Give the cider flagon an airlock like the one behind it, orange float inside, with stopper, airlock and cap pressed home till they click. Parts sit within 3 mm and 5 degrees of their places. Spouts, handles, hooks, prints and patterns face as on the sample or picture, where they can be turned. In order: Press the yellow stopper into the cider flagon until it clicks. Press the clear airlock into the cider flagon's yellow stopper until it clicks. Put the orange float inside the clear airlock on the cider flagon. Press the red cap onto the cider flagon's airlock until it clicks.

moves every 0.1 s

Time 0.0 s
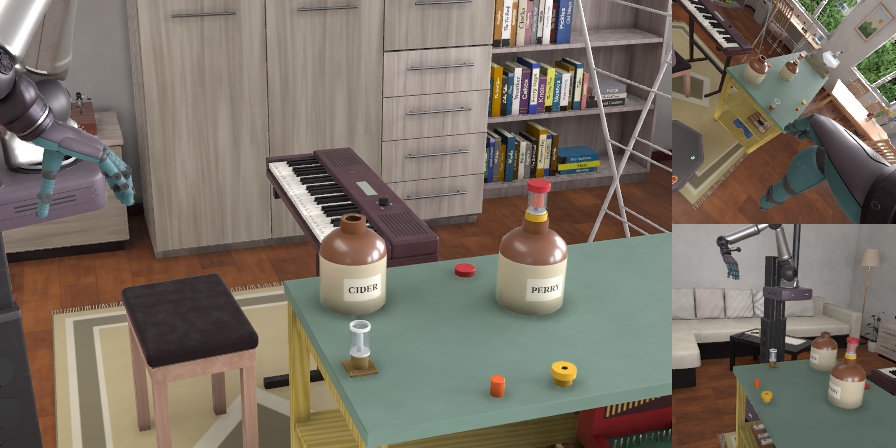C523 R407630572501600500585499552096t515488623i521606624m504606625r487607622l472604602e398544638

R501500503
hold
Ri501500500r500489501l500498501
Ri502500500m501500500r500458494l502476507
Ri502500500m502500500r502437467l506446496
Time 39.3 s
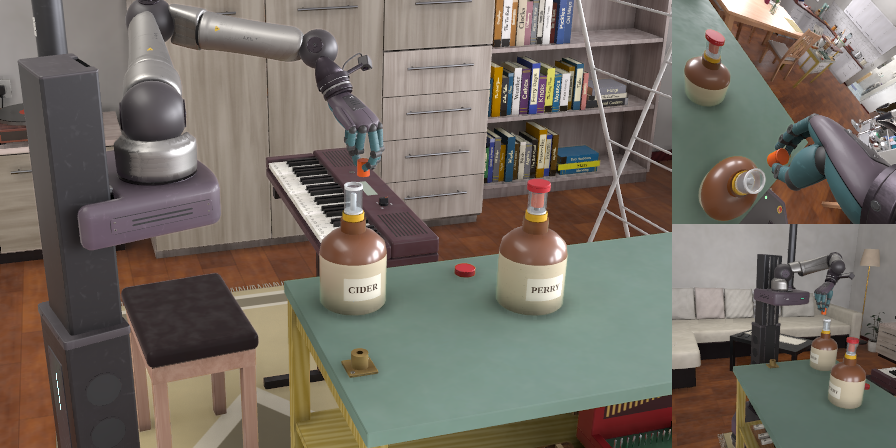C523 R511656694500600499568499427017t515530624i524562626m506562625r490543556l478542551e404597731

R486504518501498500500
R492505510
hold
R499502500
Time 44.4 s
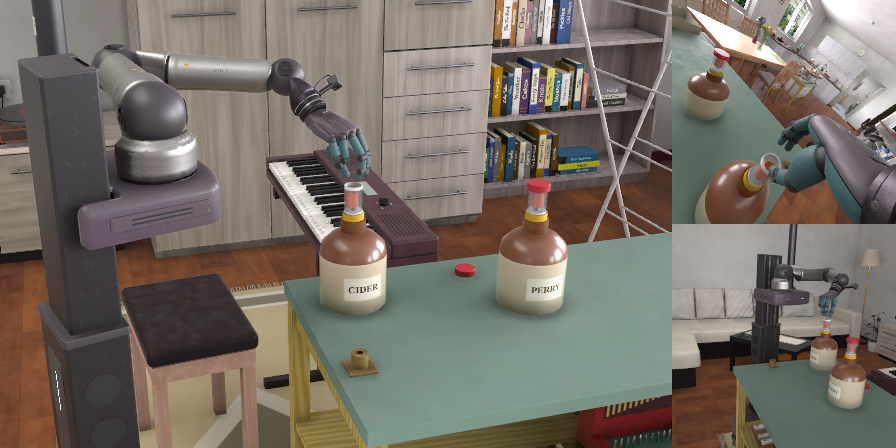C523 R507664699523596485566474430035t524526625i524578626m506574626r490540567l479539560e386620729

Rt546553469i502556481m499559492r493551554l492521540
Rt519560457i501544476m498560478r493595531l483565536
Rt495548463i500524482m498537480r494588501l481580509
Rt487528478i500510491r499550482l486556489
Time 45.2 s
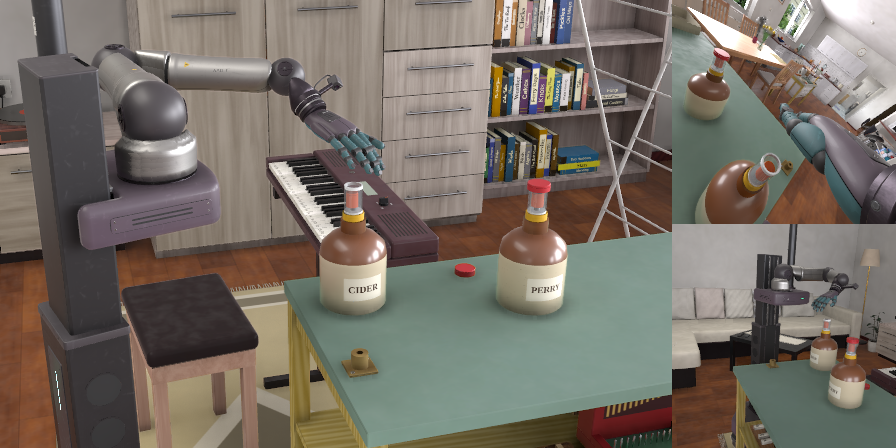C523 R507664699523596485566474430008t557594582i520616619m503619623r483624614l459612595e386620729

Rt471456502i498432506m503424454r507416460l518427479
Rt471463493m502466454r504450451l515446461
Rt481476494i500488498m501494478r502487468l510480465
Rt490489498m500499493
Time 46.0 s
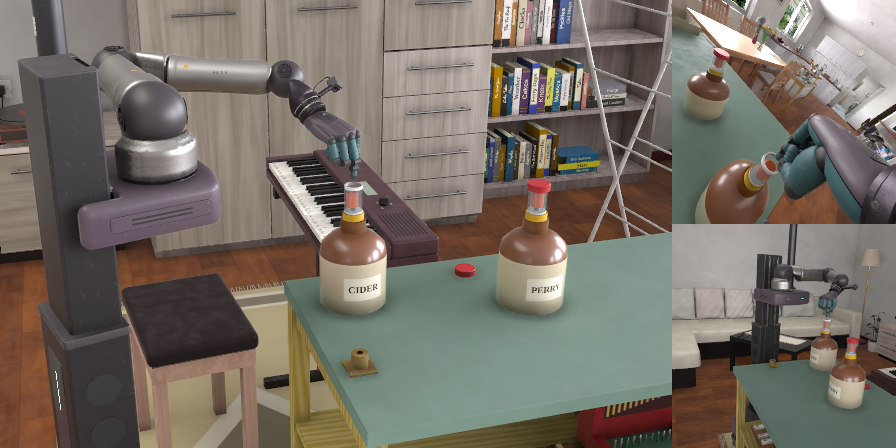C523 R507665699523596485566473430000t521544582i517548625m506543574r490540567l478538560e386622729

R499520498
R499516498
R500512498t500500499
R500507499
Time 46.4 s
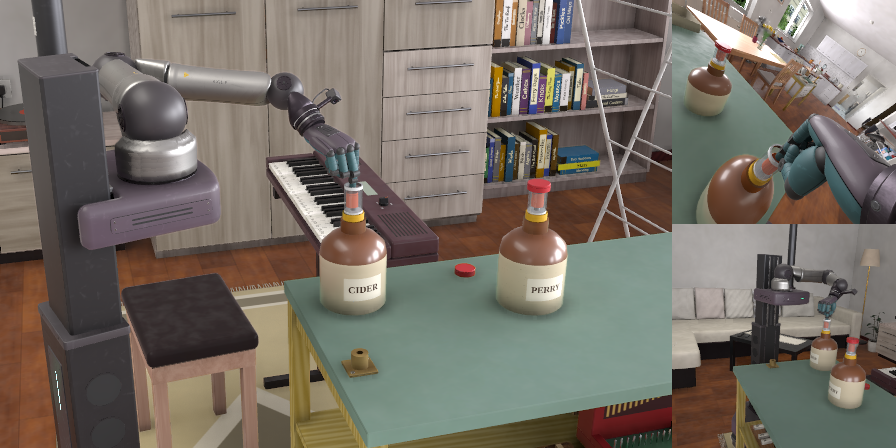C523 R506671699524596485566473430000t521544580i517548624m506543574r490540566l478539560e386625729

hold
R500504499
hold
R501504499
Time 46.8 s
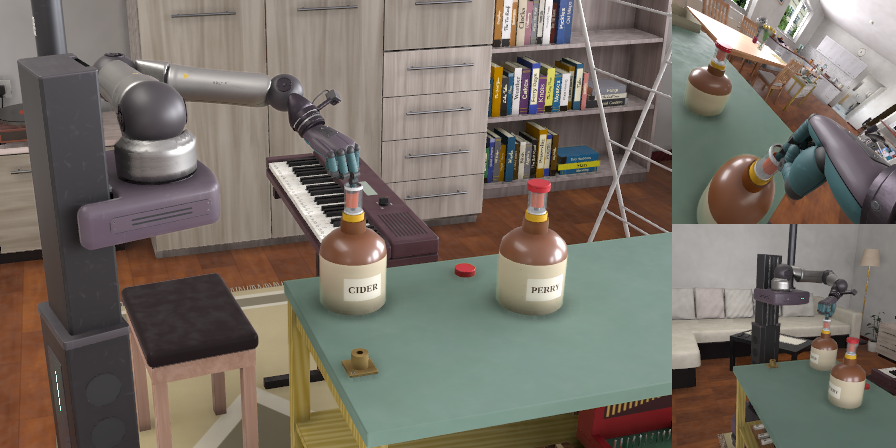C523 R506671699524596485566473430000t521544580i517548625m506543574r490540566l478539560e386625729

R502504500
hold
R502503500
hold
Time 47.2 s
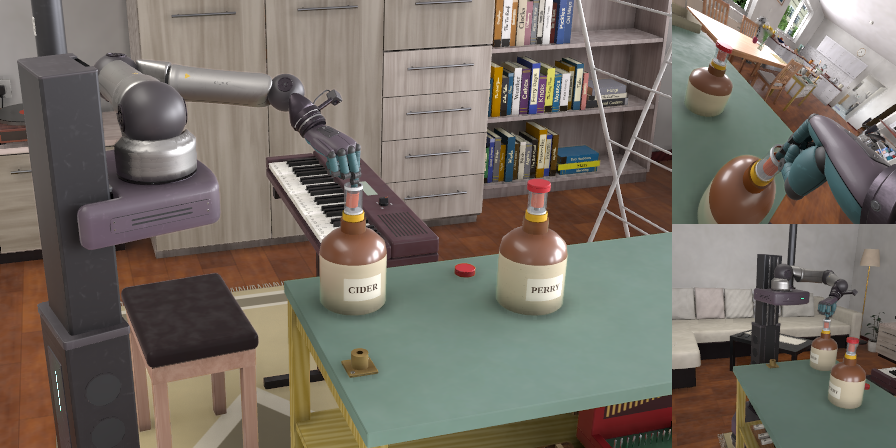C523 R507671700524596485566473430000t521544580i517549625m506543574r490540566l478539560e386625729

R500501499
R500497499
R500490498
R500483498
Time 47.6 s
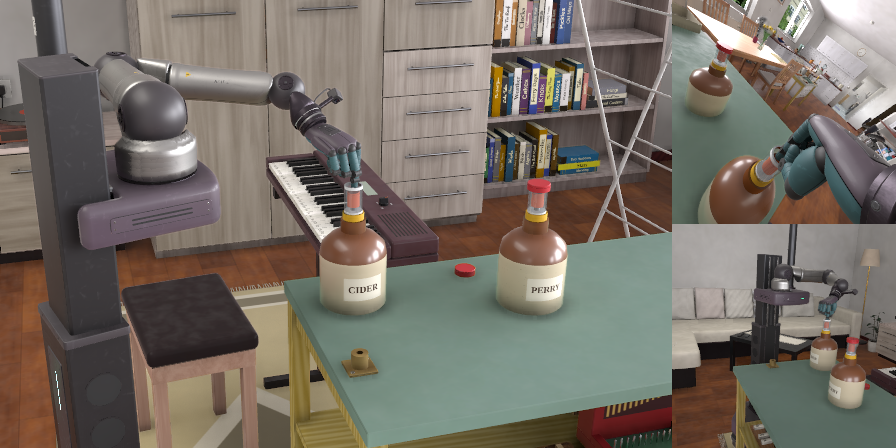C523 R507670700524596485566473430000t521544580i517548625m506543574r490540566l478539560e387624729

R498479497e497489500
R498483498
R498491498
hold
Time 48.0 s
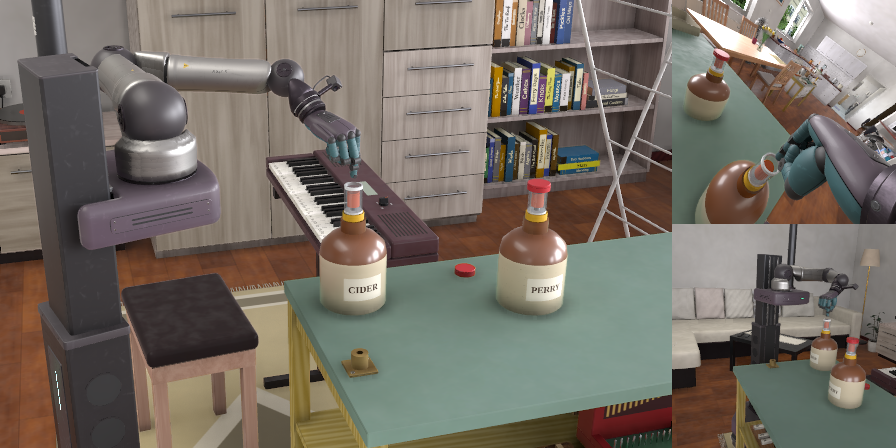C523 R507664699524596485566473430000t521544580i517548625m506543574r490540566l478539560e386621729

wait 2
Rt500500502i500503501
Rt499498518i499517504m500501511
Rt497481538i501536504m499514534
Rt495458541i502543501m499537547l501500500
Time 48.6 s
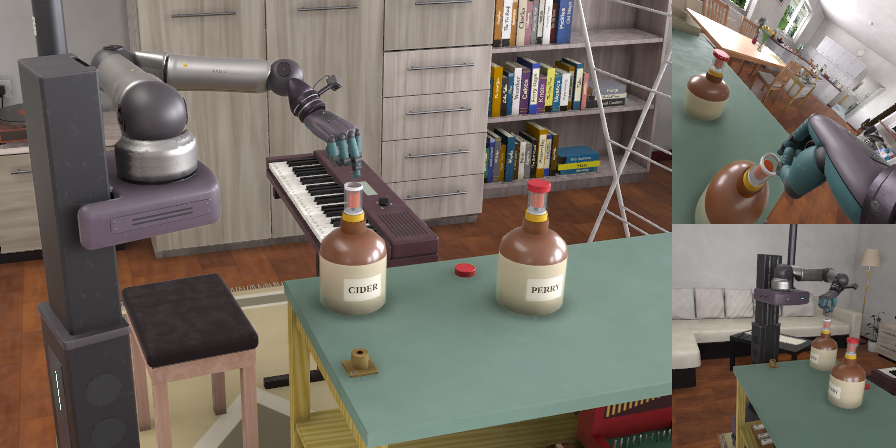C523 R507664699524596485566473430000t520541600i516565628m506545589r490540566l478539560e386621729

Rt495448524i505535498m501557537
Rt497463506i506525495m502548516
Rt499482498i505514497
Rt500493498m500511499
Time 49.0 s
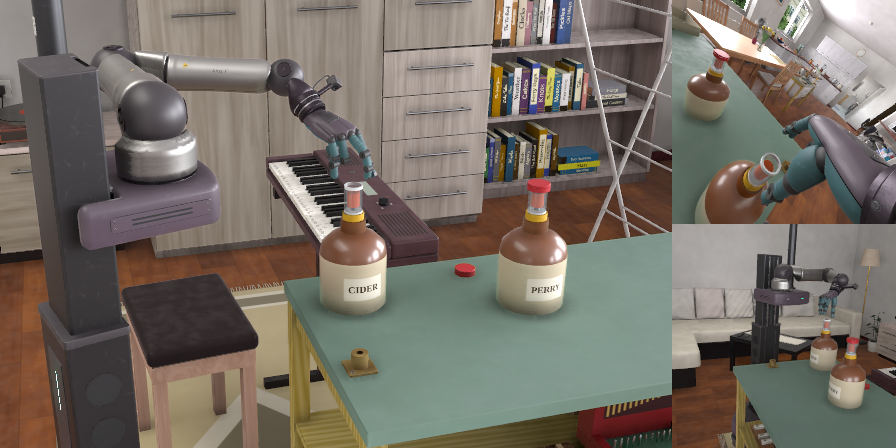C523 R507664699524596485566473430095t515491624i523601626m507602626r490540566l478539560e386621729

hold
Rm500502500
hold
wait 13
R503498500t500515501i500485501m500489500
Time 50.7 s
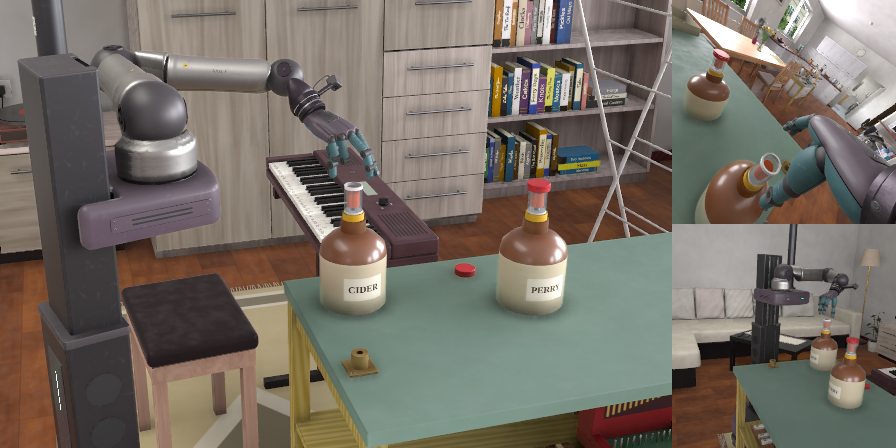C523 R507664699524596485566473430096t515488623i524605624m506606625r490540566l479539560e386621729

R507495502500499501500t500517501i500484501m500488500
R516493507500498501500t500514501i500487501m500488500
R525492511501497502500i500495500m500488500
R537495517501496502500t500506500i500495500m500490500
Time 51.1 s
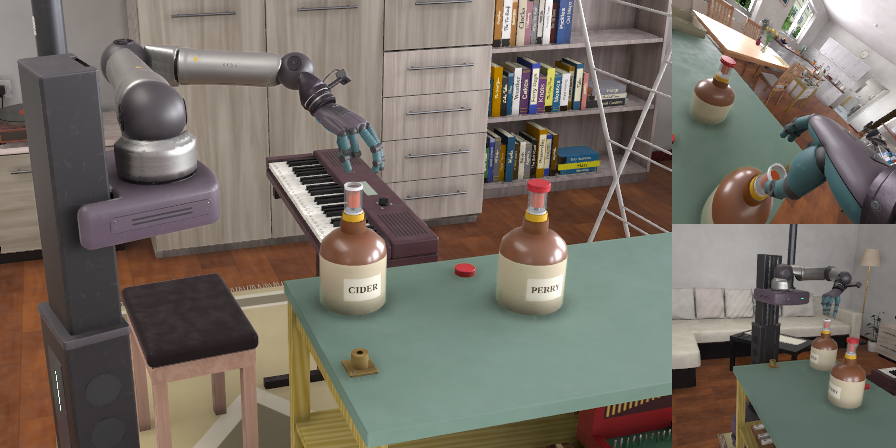C523 R513661703522597486568475431069t515505625i524588626m506589625r490540566l479539560e391618731

R546497522501495503500m500495500e545490512
R552501526501494503500t500502500i500499500
R555503527502494503500t500507500i500497500m500497500r500500499l500501499
R556507528502493503500t500502500i500498500m500498500l501500500
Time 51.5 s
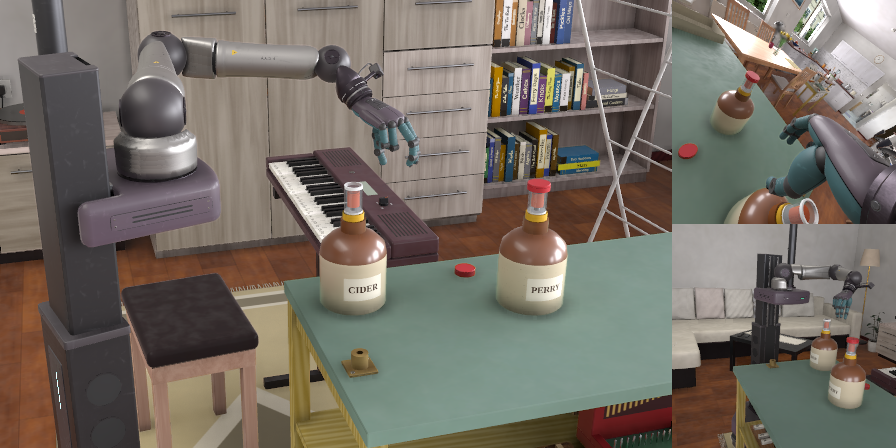C523 R533661713519598489574478436058t515511625i524585625m506585625r490540566l478539559e409615735

R556509527502493503500t500507500i500496500m500496500r500500498l501500499e557495501
R555513527502493504500t500497500i500501500m500501500r500500501l500500501e556499498
R554518526502493504500i500501500m500501500e556503495
R551525525503492504500e556508493
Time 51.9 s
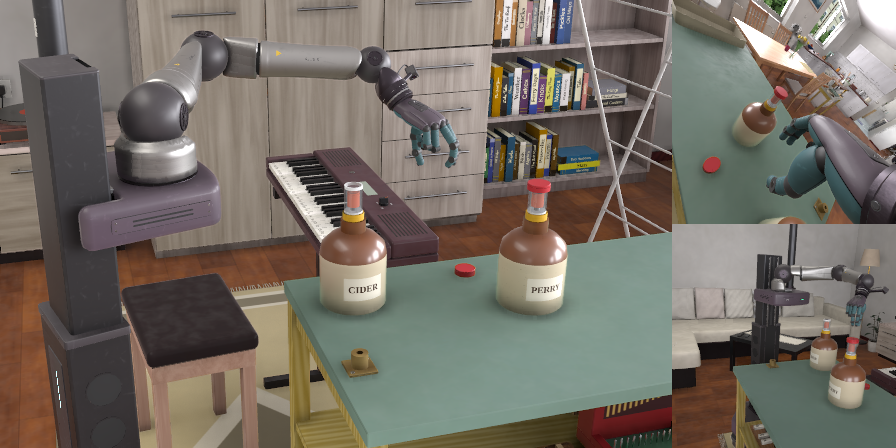C523 R553666724514599492580484443059t515510625i524584625m506584625r490540566l478539560e431615735

R546535522503492504500
R540543519503491504500
R533551516502491505500
R525557512502492505500
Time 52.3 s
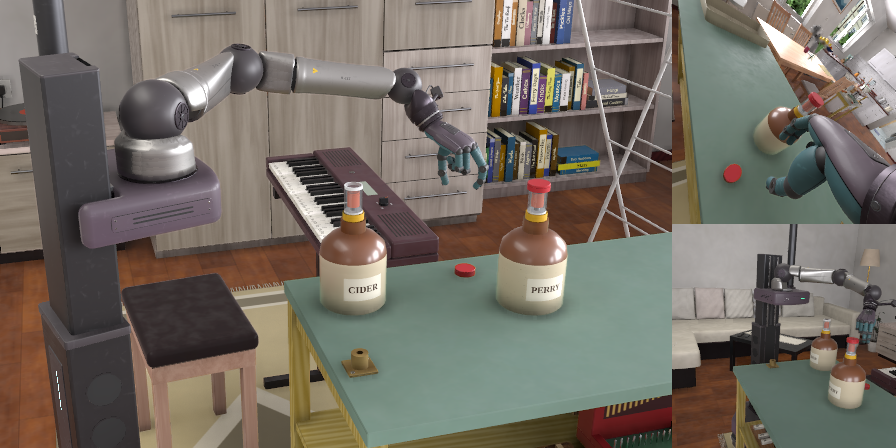C523 R567682731509600495587490451060t515509624i524584625m506584625r490540566l478539560e449621731

R518561509502492504500
R511564505503493504500e522528488
R506564502503493504500e517529488
R502562500502494503500
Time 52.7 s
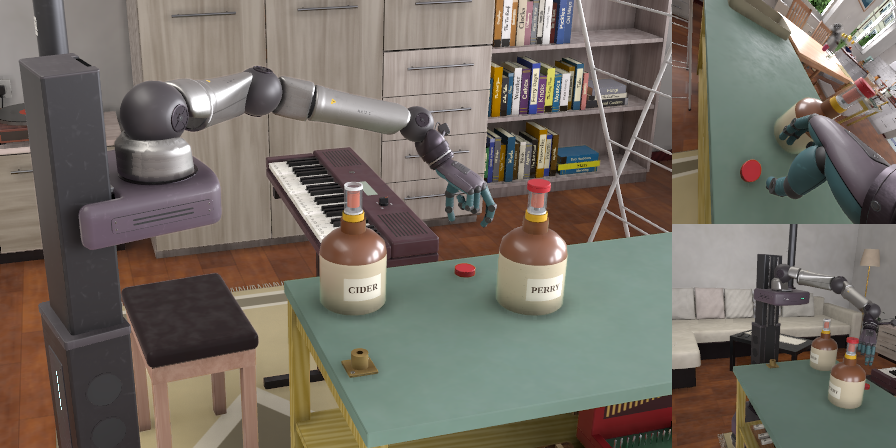C523 R571705733503600498591496459060t515509624i524584625m506584625r490540566l478539560e458631726

R500557499502494503500
R500549499501495502500
R500539498501496502500
R500526499
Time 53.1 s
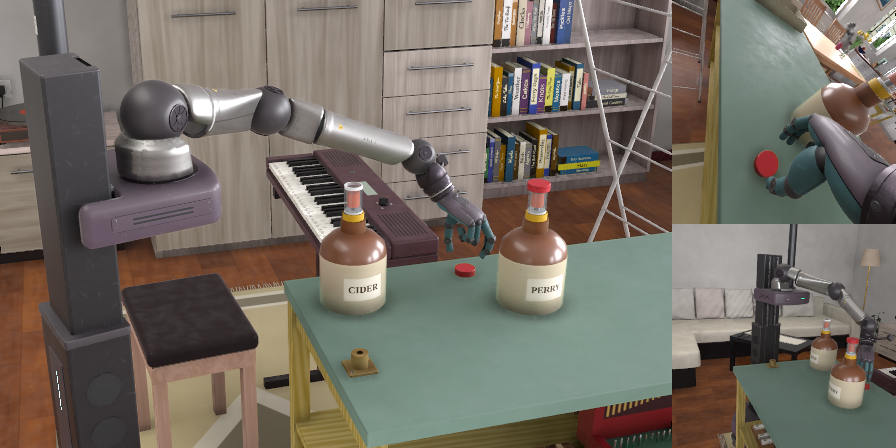C523 R571722733500600499594499465060t515509624i524584625m506584625r490540566l478539560e463640722

R499516499501499501500
hold
R500503498
hold
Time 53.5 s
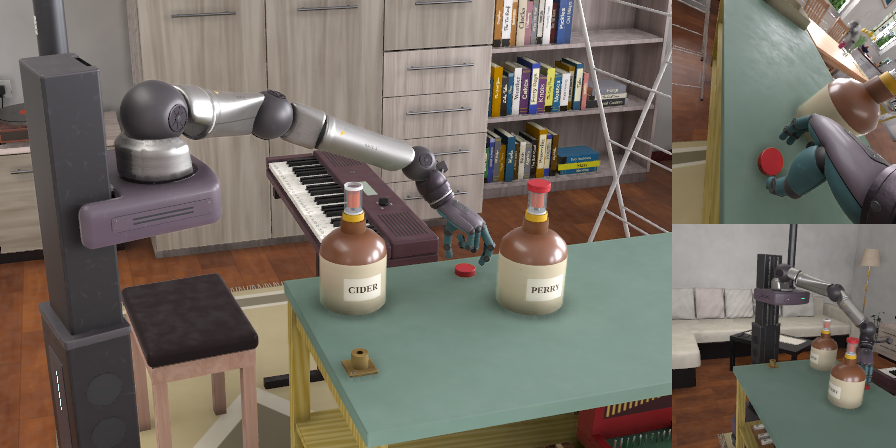C523 R571725733500600500594500465060t515509624i524584625m506584625r490540566l478539560e464642721

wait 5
R500500500
hold
hold
hold
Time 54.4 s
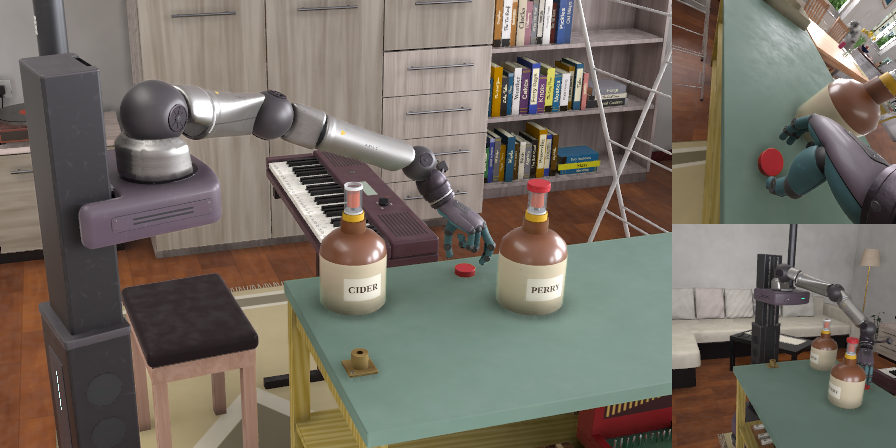C523 R572725734500600500594500465060t515509624i524584625m506584625r490540566l478539560e464642720

R499509498t500503500i500499500m500498500
R499517498t500512499i499495500m500494499r500500498l501500498
R499522498t500505500i500498500m500498500r500500499l501500499
R500521499t500513499i500493500m500493499r500501498l500500498
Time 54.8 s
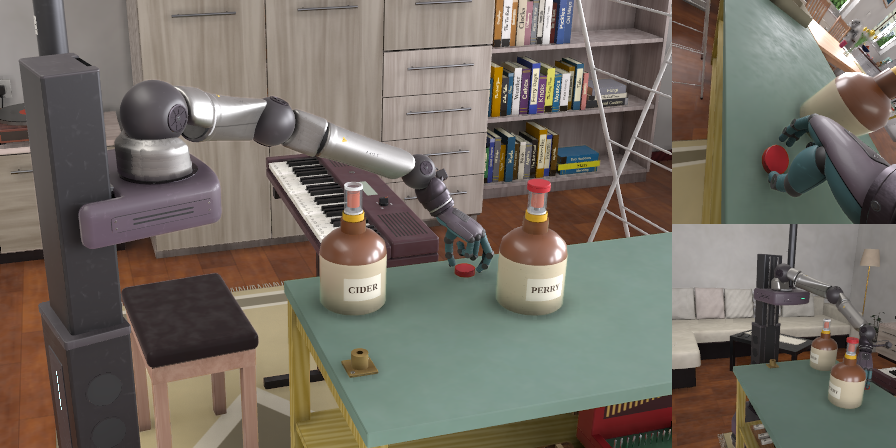C523 R571731733500600500594500465049t515517624i523581625m506581625r490540565l479539559e465645719

R500514499t500495500i501500500m500501500r500500501l500500501
Ri500501500
Rt500497501i500495500m500501501
Rt501515498i499493499m500493499r500500499l500500499
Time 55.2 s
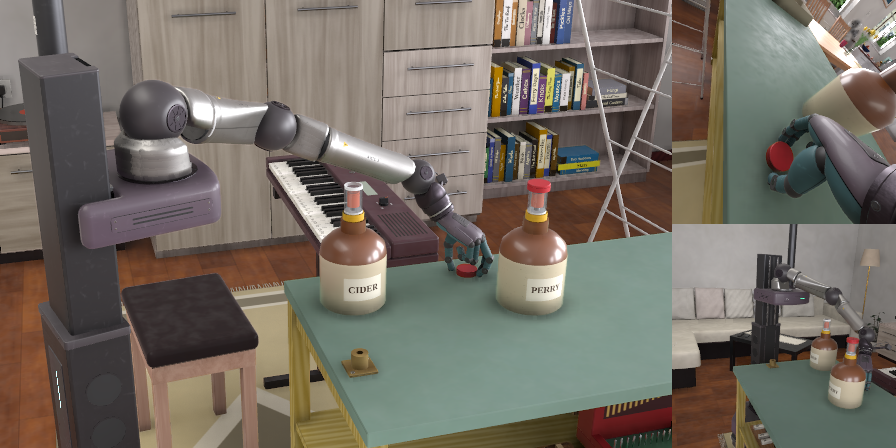C523 R572732733500600500594500465049t515515624i524577625m506580625r490540566l479539560e466647718

Rt502531493i499486498m500485497r500500497l500500497
Rt504542486i498482496m499480494l501500497
Rt503530491i499485497m499487496r500500497l501501497
Rt502527492i499486497r500500497
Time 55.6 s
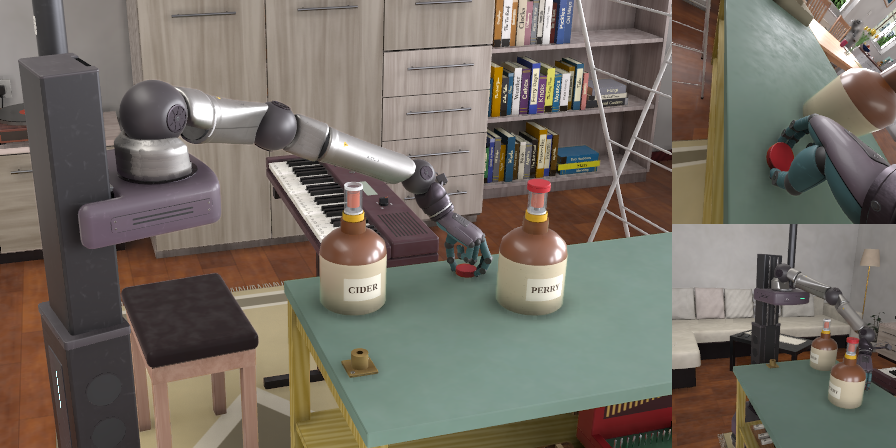C523 R571732733500600500594500465038t515522624i524574625m505575624r490540562l479540556e466647718

Rt502524494i499488498m500488497r500500497l500500498
Rt501519495i499490498m501491498r500500497l500500498
Rt501516497i499492499m501493499r500500497l500500498
R499503499t500512498i499494499m500494499l500501498
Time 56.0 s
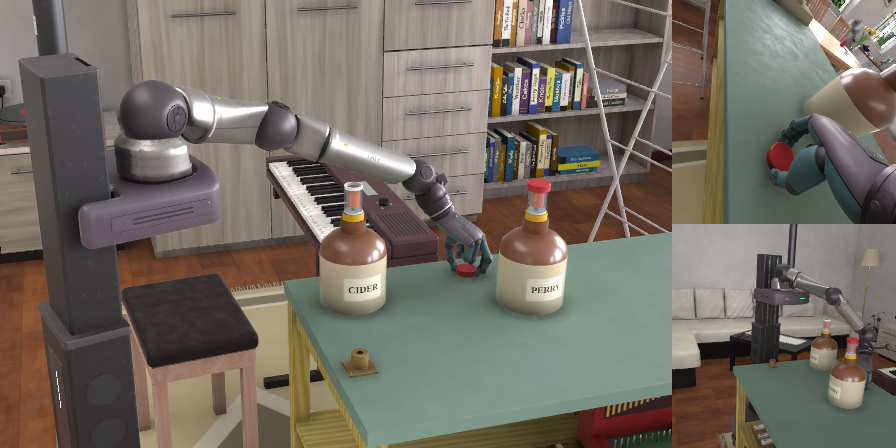C523 R572732733500600500594500465039t515521624i524574625m506576625r490540559l479540553e466647718

R499502499t501514497i499491498m500493498r500501498l500501498
R499499499t502527492i498485497m500487496
R499493499t503537487i498480495m500482494r499502499l500501499e496495505
R499481499m499482494e492487509
R499468499t504538486i497479495m499481494r500501499e492477513
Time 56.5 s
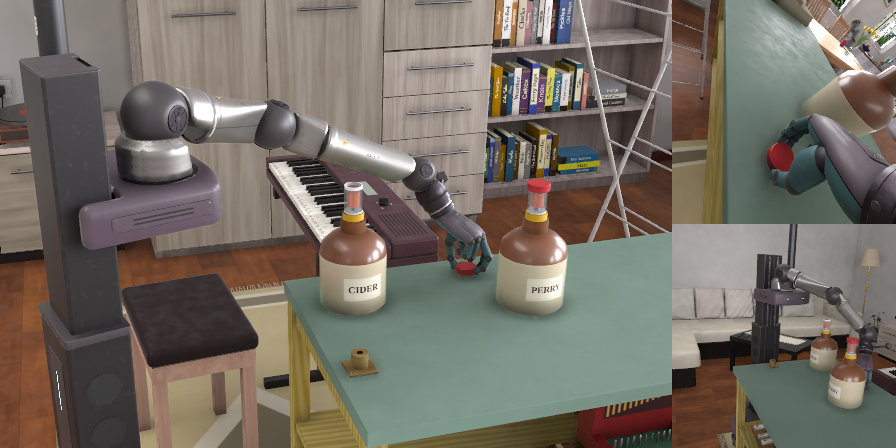C523 R571730733500600500594500465038t514522624i524573625m506575625r490542557l478542552e465646719

R500455499t505538486r500501499e491467514
R499447499e491462515
R498441497e489458514
R495439496e487457513
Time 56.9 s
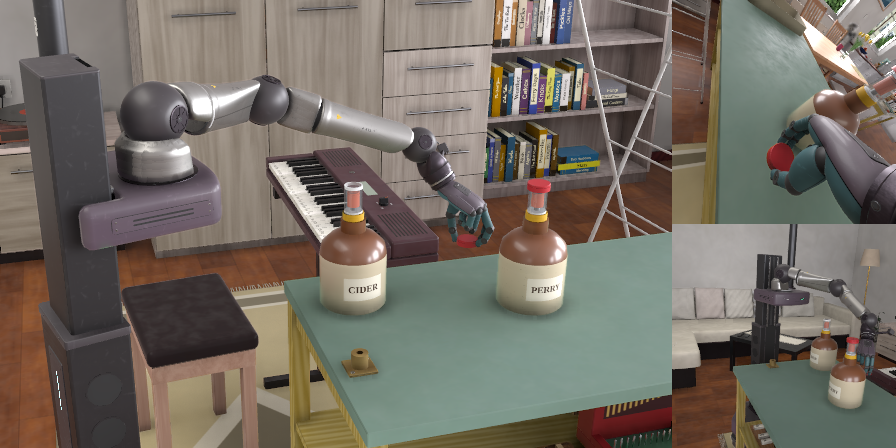C523 R571712733500600500594500465038t514521624i523573625m505574625r490542556l478542551e461633724

R490437494
R485439491500501500500
R478442487
R472446484500502500500e469459510
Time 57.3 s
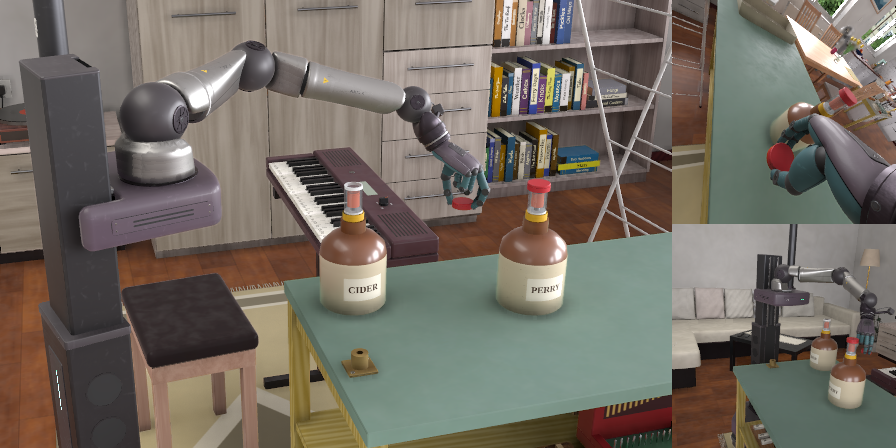C523 R566689731500600500593500464038t514521624i523573625m505574625r490542556l478542551e453616729

R465452480500502500500t506539485r500501499l500500499
R460458477500503500500
R454465474500503501500
R451471472499503501500e455468502
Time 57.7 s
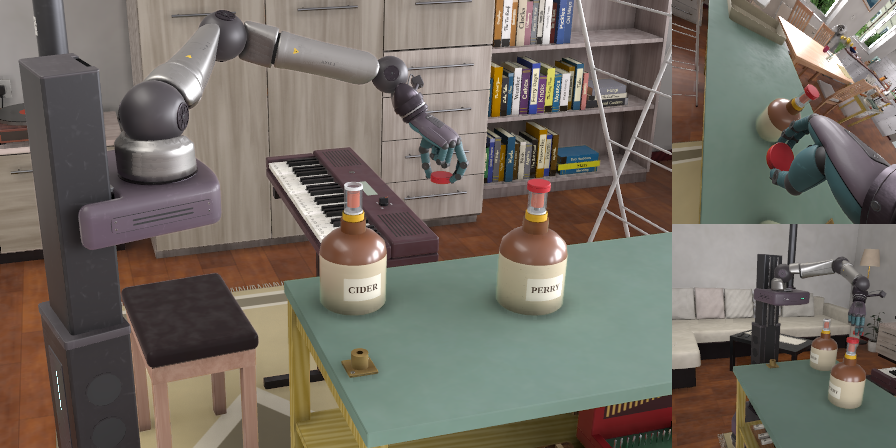C523 R552672723500600501592500461037t515522624i523574625m505574625r490543556l478542551e439602731

R448477471499504501500e452472500
R446481470499504500500e450477498
R445484469500504500500e450478495
R445486469500504500500e450480493
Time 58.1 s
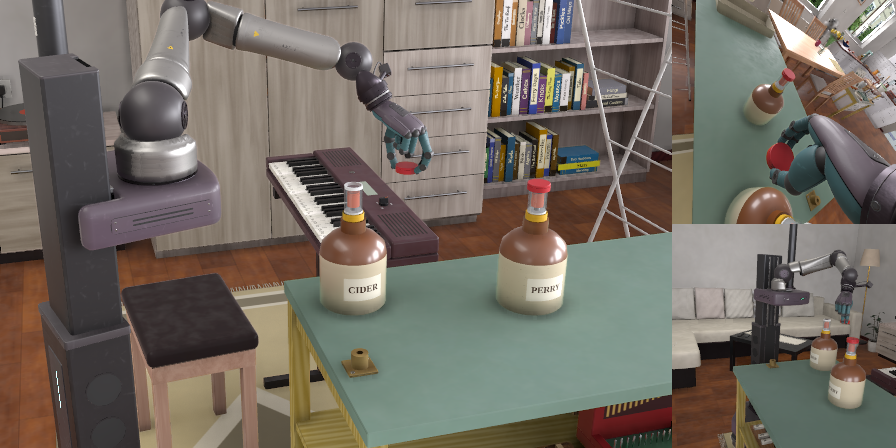C523 R533664713500600500590500457037t515522624i523574625m505574625r490543556l478542550e421593731

R447488470500504501500e452482491
R451491472499503501500
R459495476499503501500
R467498481
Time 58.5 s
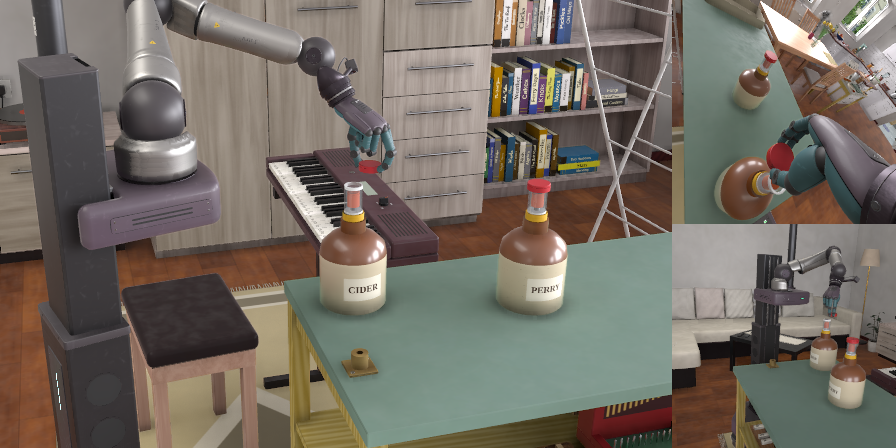C523 R514660703500600500588500453037t515522624i523574625m505574625r490543556l478542550e404587727

R478500487500502500500
R487502492
R494502495
hold
